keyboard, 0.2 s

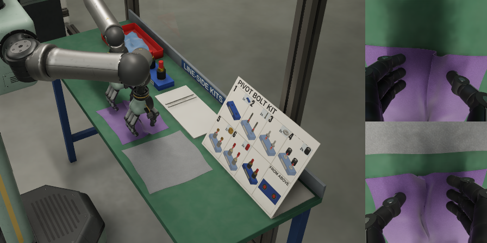R -154 1191 1396, -1 100 0, -87 -1 -50, 62, tips 0 -40 145, 23 39 147, 0 39 147, -23 39 147. L -248 1192 1555, -1 100 0, 86 1 51, 62, tips 0 41 145, 23 -39 146, 0 -39 147, -23 -39 146. Base. Camera 1224, 0 64 77, 100 0 0

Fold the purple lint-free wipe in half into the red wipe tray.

R> a1 L> a1 s1
